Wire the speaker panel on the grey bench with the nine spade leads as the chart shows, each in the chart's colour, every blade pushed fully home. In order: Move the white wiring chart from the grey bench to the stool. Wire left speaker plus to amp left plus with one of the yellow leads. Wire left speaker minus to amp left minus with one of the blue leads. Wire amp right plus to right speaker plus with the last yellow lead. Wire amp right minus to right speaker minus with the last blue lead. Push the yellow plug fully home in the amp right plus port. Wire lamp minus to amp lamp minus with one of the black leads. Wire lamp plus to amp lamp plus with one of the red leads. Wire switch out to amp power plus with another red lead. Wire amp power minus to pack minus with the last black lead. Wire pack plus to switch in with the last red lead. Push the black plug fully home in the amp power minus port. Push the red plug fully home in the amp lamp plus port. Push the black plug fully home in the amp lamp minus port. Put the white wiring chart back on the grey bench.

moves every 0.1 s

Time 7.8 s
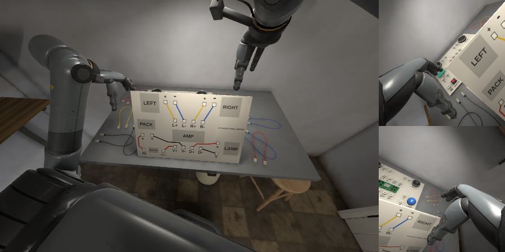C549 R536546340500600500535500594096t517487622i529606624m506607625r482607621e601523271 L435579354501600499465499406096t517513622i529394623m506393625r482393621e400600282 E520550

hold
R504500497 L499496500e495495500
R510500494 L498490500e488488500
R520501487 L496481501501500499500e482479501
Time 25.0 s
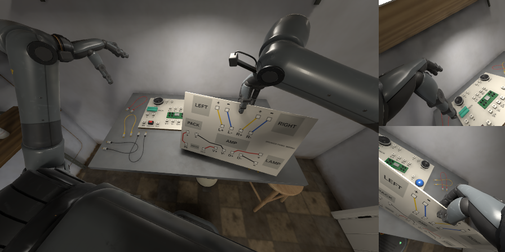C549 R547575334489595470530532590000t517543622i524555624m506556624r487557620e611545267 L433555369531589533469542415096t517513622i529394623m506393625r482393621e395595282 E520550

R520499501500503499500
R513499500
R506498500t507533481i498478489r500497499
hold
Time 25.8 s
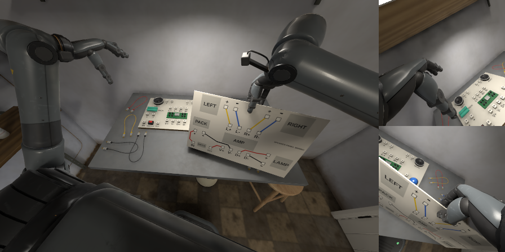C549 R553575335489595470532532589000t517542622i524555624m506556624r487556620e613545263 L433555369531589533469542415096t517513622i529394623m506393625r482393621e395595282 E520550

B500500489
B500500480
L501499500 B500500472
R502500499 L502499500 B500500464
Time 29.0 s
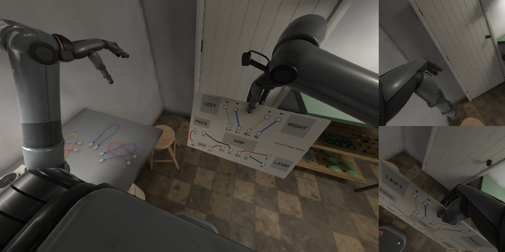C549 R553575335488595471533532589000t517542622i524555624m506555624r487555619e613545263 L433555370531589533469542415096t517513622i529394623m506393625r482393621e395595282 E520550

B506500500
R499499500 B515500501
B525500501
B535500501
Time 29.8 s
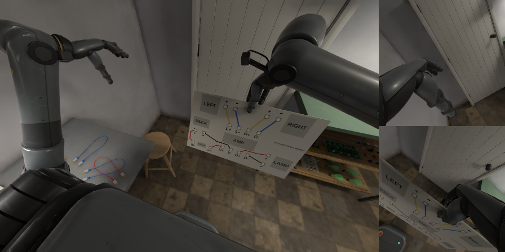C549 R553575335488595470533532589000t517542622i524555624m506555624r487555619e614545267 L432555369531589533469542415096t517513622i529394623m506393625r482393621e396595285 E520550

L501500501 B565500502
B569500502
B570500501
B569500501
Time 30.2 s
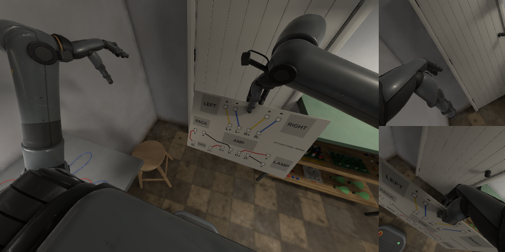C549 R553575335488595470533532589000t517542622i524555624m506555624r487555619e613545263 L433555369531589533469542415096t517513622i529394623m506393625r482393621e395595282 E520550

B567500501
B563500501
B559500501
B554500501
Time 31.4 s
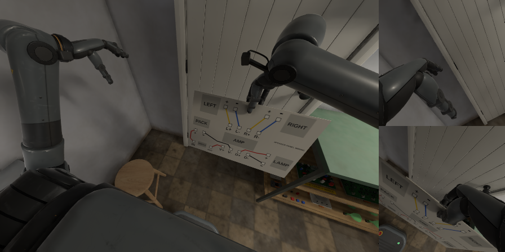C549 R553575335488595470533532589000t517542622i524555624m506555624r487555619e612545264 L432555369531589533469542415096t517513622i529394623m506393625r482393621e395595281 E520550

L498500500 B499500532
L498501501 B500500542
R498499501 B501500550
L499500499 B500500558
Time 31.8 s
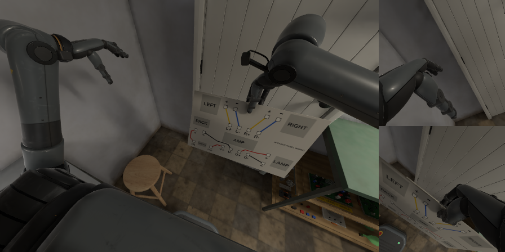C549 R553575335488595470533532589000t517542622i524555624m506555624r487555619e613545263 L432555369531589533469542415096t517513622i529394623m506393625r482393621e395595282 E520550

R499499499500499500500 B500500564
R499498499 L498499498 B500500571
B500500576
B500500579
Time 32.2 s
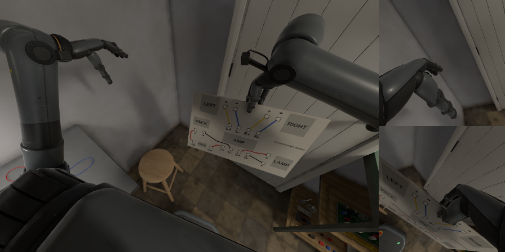C549 R553575335489595470532532589000t517542622i524555624m506555624r487555619e613545264 L432555369531589533469542415096t517513622i529394623m506393625r482393621e395595282 E520550

R499499500 B500500580
B500500582
B500500580
B500500578
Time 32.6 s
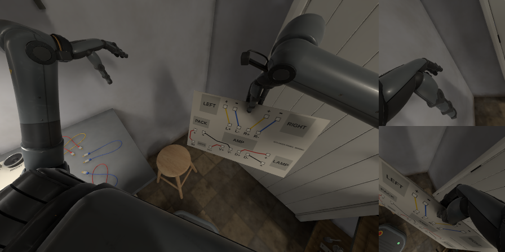C549 R553575335489595470532532589000t517542622i524555624m506555624r487555619e613545264 L432555369531589533469542415096t517513622i529394623m506393625r482393621e395595282 E520550

R500499499 B500500574
B500500569
B500500562
B500500554
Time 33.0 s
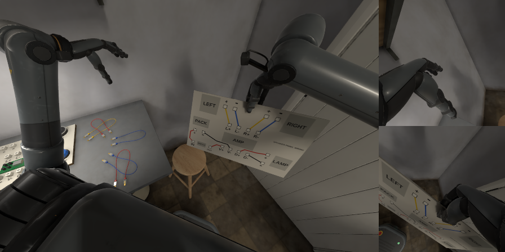C549 R553575335489595470532532589000t517542622i524555624m506555624r487555619e612545266 L432555369531589533469542415096t517513622i529394623m506393625r482393621e394595279 E520550

R501499499 B500500546
B500500537
Rt506532482i498477488 L502499500 B500500526
R501499499 B500500515
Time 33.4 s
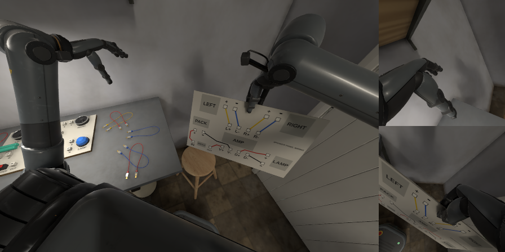C549 R553575335489595470532532589000t517542622i524555624m506555624r487555619e613545264 L432555369531589533469542415096t517513622i529394623m506393625r482393621e396595282 E520550

R502499499500501500500 L503500500
hold
hold
hold
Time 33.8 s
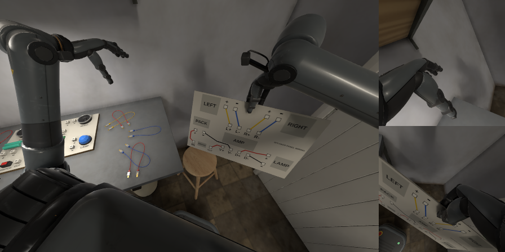C549 R553575335488595470533532589000t517542622i524555624m506555624r487555619e613545263 L433555369531589533469542415096t517513622i529394623m506393625r482393621e395595282 E520550

hold
R499499500
R497499502500502500500
R493499506500504500500
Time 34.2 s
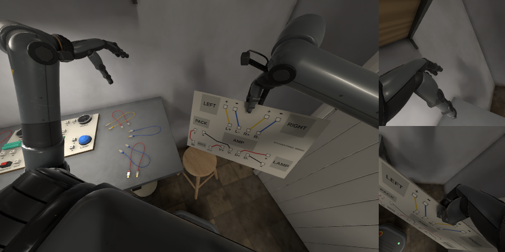C549 R553575335488595471534532589000t517542622i524555624m506555624r487555619e613545264 L433555369531589533469542415096t517513622i529394623m506393625r482393621e395595282 E520550

R486499511500507500500
R480499516500510500500
R475499521500513500500
R473499523500515499500
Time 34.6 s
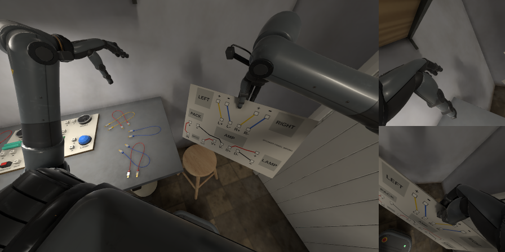C549 R546575341485595472544532584000t517542622i524555624m506555624r487555619e605544273 L433555369531589533469542415096t517513622i529394623m506393625r482393621e395595282 E520550

R471499524500516500500e471485525
R471499524500516500500e470481522
R471498524501515500500e465487523
R471499524501515500500e464493521
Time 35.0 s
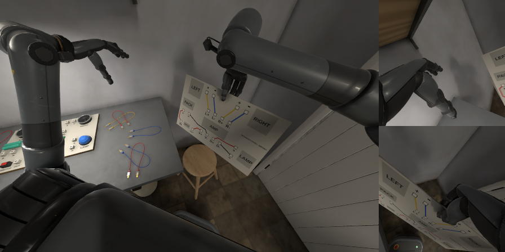C549 R532575353478595476564532569000t517542622i524555624m506555624r487555619e591539284 L433555369531589533469542415096t517513622i529394623m506393625r482393621e395595282 E520550

R471499524500516500500e461485518
R472500523500515500500e460483515
R475502521501514500500
R479507518501512500500
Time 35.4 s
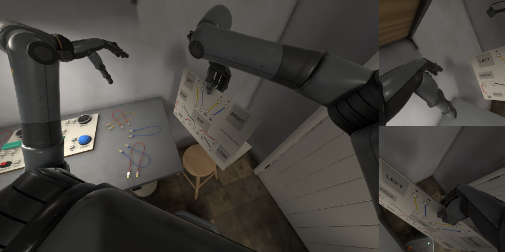C549 R520576363473595481578533553000t517542622i524555624m506555624r487555619e574534291 L433555369531589533469542415096t517513622i529394623m506393625r482393621e395595282 E520550

R485516513501509500500
R490524508501505500500
R496531504500502500500
R499535501500501500500
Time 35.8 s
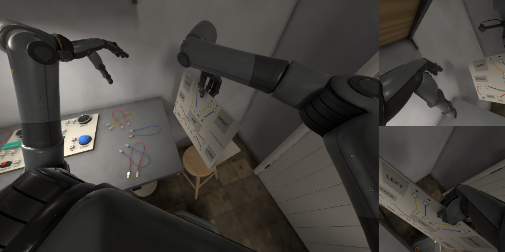C549 R515586368472595484583532546000t517542622i524555624m506555624r487555619e567538293 L433555369531589533469542415096t517513622i529394623m506393625r482393621e395595282 E520550

R500537499
R501537499
R500538499e502514501
R500537499
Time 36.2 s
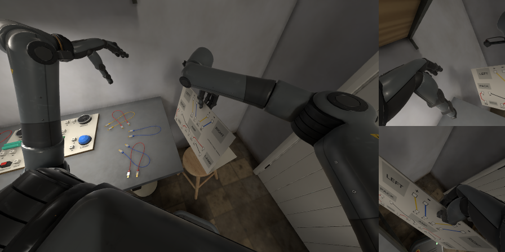C549 R515603368472595484583532545000t517542622i524555624m506555624r487555619e567546294 L433555369531589533469542415096t517513622i529394623m506393625r482393621e395595282 E520550

R500533499
R500527500
R501519500
R501511499
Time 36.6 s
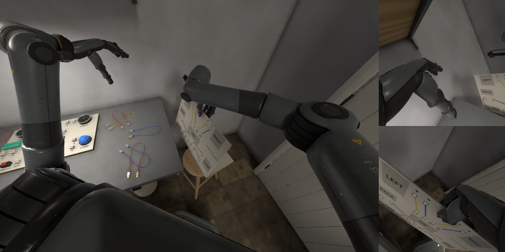C549 R515615368472595484583532545000t517542622i524555624m506555624r487555619e566552294 L433555369531589533469542415096t517513622i529394623m506393625r482393621e395595282 E520550

R500505499
hold
hold
hold
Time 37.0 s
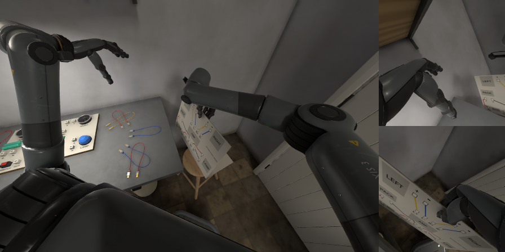C549 R515617368472595484583532545000t517542622i524555624m506555624r487555619e566553294 L433555369531589533469542415096t517513622i529394623m506393625r482393621e395595282 E520550

hold
Le493495494
Le482484484
L500499499e475476477
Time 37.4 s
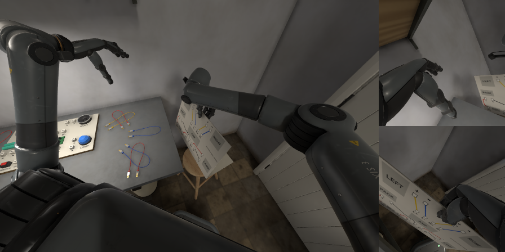C549 R515617368472595484583532545000t517542622i524555624m506555624r487555619e566553293 L433555369531590532469542415096t517513622i529394623m506393625r482393621e391592278 E520550

L500498499e475473476
Le477470476
Le480469477
L501499499501500500500e483468478
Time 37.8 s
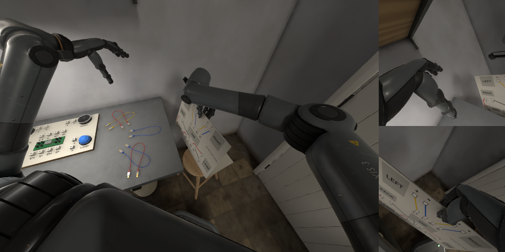C549 R515617368472595484583532545000t517542622i524555624m506555624r487555619e566553294 L433555369531590532469542415096t517513622i529394623m506393625r482393621e382579269 E520550

Le486468480
Le488466481
L500499500e490466482
Le493469485
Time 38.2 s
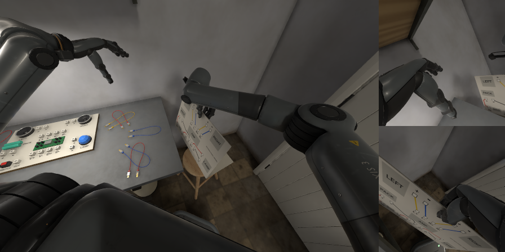C549 R515617368472595484583532545000t517542622i524555624m506555624r487555619e566553294 L433555369531589533469542415096t517513622i529394623m506393625r482393621e376564260 E520550

L501499500500501500500e495469487
Le496469487
Re500502500 Le498471489
hold
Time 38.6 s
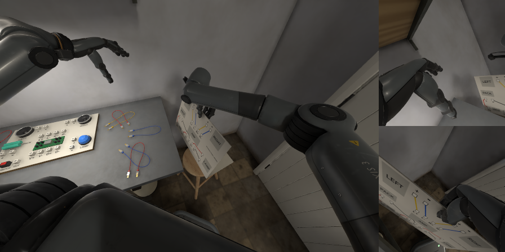C549 R515617368472595484583532545000t517542622i524555624m506555624r487555619e566553294 L433555369531589533469542415096t517513622i529394623m506393625r482393621e374551255 E520550

L500499499e499493497
Le501496498
hold
hold
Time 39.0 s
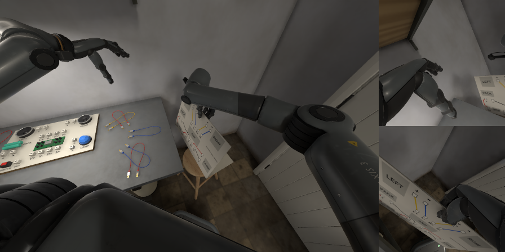C549 R515617368472595484583532545000t517542622i524555624m506555624r487555619e566554294 L433555369531589533469542415096t517513622i529394623m506393625r482393621e374549254 E520550

hold
R500501500e500499500 L501502499e500503501
R500506500e500503500 L500506499e500507501
R500510500e501510499 L500511500e500512500
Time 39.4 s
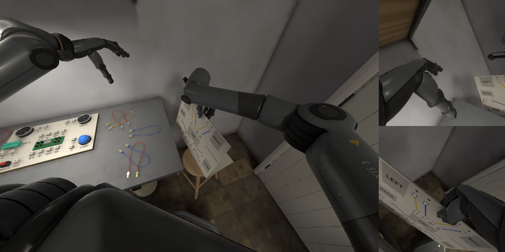C549 R515617368472595484583532545000t517542622i524555624m506555624r487555619e566553294 L433555369531589533469542415096t517513622i529394623m506393625r482393621e374549255 E520550

R500514500e501515499 L500515500e500516500
R501518500e501519500 L500519500e500520500
R501522500e501522500 L500523500e500522500
R500526499e500525500 L500527499e500524499
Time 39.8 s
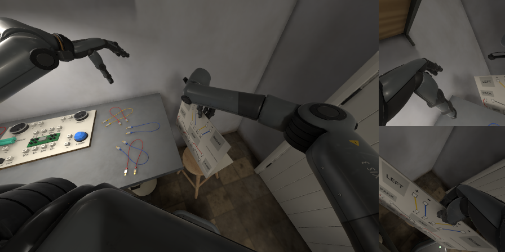C549 R515617368472595484583532545000t517542622i524555624m506555624r487555619e566554294 L433555369531589533469542415096t517513622i529394623m506393625r482393621e374550254 E520550

R500525499e500525500 L500526499e500524499
R500523500e500524500 L500524499e500523500
R500523500e500523500 L500523500e500523500
R500522499e501522500 L500522500e500523500
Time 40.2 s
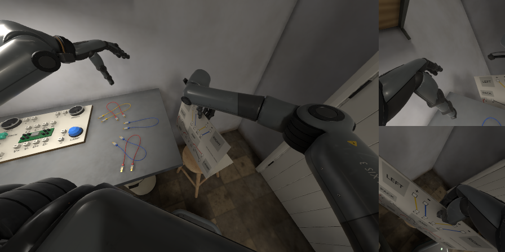C549 R515618368472595484583532545000t517542622i524555624m506555624r487555619e566553294 L433556369531589533469542415096t517513622i529394623m506393625r482393621e374549254 E520550

R500521499e501522500 L501522500e500523500
R500520500e501522500 L501522499e500523500
R500522500e500523500 L500523499e500523500
R500523500e500523500 L500523499e500523500
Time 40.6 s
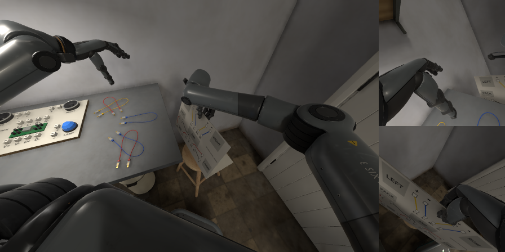C549 R515618368472595484583532545000t517542622i524555624m506555624r487555619e566553294 L433556369531589533469542415096t517513622i529394623m506393625r482393621e374549254 E520550

R500523500e501523500 L500523500e500523500
R500522500e501523500 L500523500e500523500
R500520500e501522500 L500522499e500523500
R500520499e501522500 L500521499e500523500
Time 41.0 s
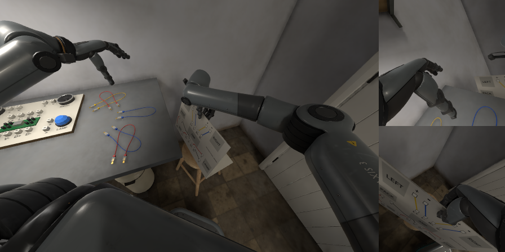C549 R515618368472595484583532546000t517542622i524555624m506555624r487555619e566553294 L433557369531589533469542415096t517513622i529394623m506393625r482393621e374549254 E520550

R501522499e501522500 L500522499e500523500
R501523500e501523500 L500523500e500523500
R500521500e500523500 L500522500e500523500
R500520500e501522500 L500521500e500523501
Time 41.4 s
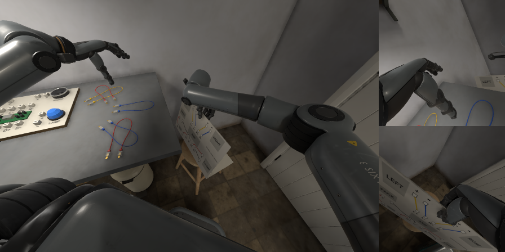C549 R515618368472595484583532545000t517542622i524555624m506555624r487555619e566553294 L433557369531589533469542415096t517513622i529394623m506393625r482393621e374549254 E520550

R500521500e501522500 L500522499e500523500
R500522499e501522500 L501523499e500523500
R500521499e501522500 L500521499e500522500
R500518500e501521500 L500518500e500522501
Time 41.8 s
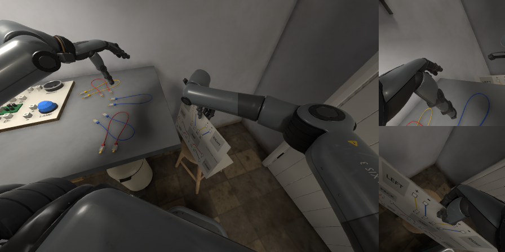C549 R515618367472595484583532545000t517542622i524555624m506555624r487555619e566555294 L433556369531589533469542415096t517513622i529394623m506393625r482393621e374550254 E520550

R500513500e500518500 L500514500e500520502
R500508500e500512500 L500510499e500513502
R500504500 L500505499e500506500
hold
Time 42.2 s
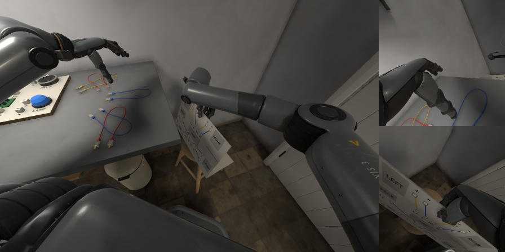C549 R515617368472595484583532545000t517542622i524555624m506555624r487555619e566553294 L433555369531589533469542415096t517513622i529394623m506393625r482393621e374549255 E520550

hold
hold
hold
R501501499t506531483
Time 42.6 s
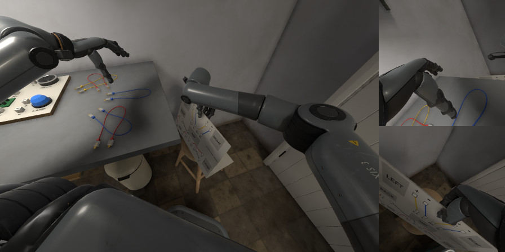C549 R515617368472595484583532545000t517542622i524555624m506555624r487555619e566553294 L433555369531589533469542415096t517513622i529394623m506393625r482393621e374549255 E520550

R501503499
R500505500
R500505500
R500505500
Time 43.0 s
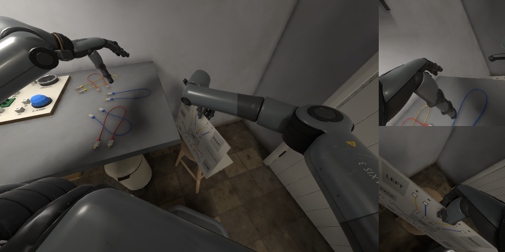C549 R515619368472595484583532546000t517542622i524555624m506555624r487555619e566554294 L433555369531589533469542415096t517513622i529394623m506393625r482393621e374549255 E520550

R500505500
R500505500
R501504500
R501504500
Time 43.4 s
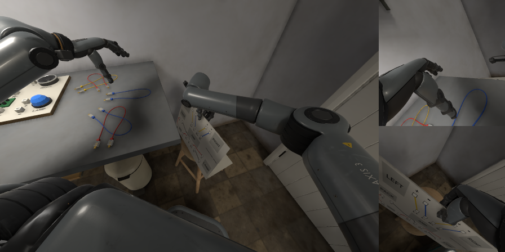C549 R515622368472595484583532545000t517542622i524555624m506555624r487555619e566555294 L433555369531589533469542415096t517513622i529394623m506393625r482393621e374549255 E520550

R500504500
R500505500
R500505499
R499498499
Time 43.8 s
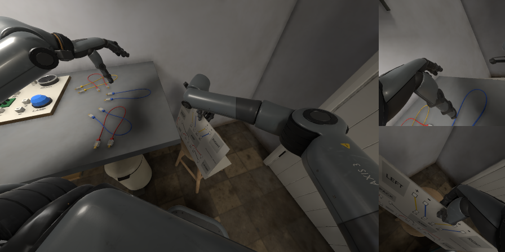C549 R515623368472595485583532545000t517542622i524555624m506555624r487555619e566556294 L433555369531589533469542415096t517513622i529394623m506393625r482393621e374549255 E520550

hold
hold
hold
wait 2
R501500500
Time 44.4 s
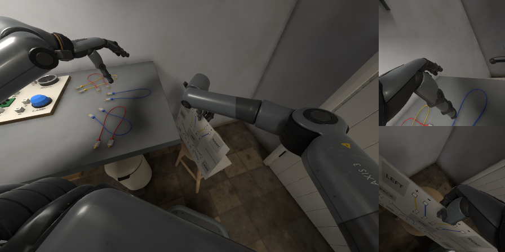C549 R515622368472595484583532545000t517542622i524555624m506555624r487555619e566556294 L433555369531589533469542415096t517513622i529394623m506393625r482393621e374549255 E520550

R503500501
R505501502
R507502503
R508503504
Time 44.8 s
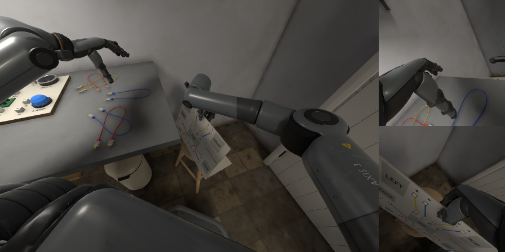C549 R516623368472595484583532545000t517542622i524555624m506555624r487555619e566556293 L433555369531589533469542415096t517513622i529394623m506393625r482393621e374549255 E520550

R509503505501500500500
R510504505
R510504505
R509504505
